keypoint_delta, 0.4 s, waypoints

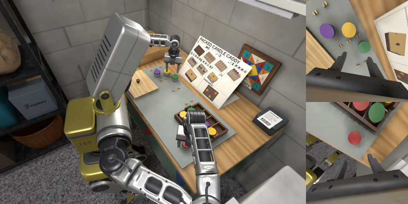R 150 699 363, 0 100 0, 97 0 -23, 62. L 127 706 925, 1 100 0, 98 -1 -21, 61. Base. Camera 818, 0 74 67, 100 1 0

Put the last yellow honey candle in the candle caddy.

R500500500500500500500500500 L473522570498501499499500502 B500500500
